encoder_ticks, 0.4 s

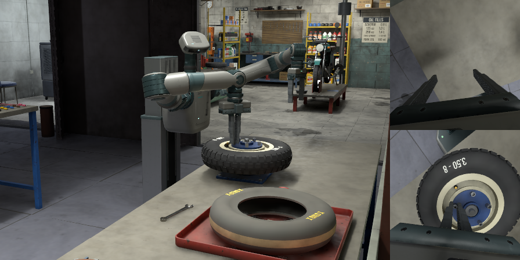R joints 133 72 -121 126 -74 91 94, 440 -396 916, 1 0 -100, 68 73 0, 12. L joints 113 46 -89 104 -69 103 -134, 554 258 1015, 0 -1 -100, -24 -97 1, 114. Torso joints 544. Base. Camera 1076 -2226 1354, -40 89 -20, 91 41 0
3567,2862,674,3483,1208,3085,3119,12,3337,2577,1040,3233,1258,3221,525,114,544,0,0,2048

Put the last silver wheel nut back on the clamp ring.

3598,2859,636,3483,1214,3073,3743,0,3337,2577,1040,3233,1259,3221,526,114,544,0,0,2048
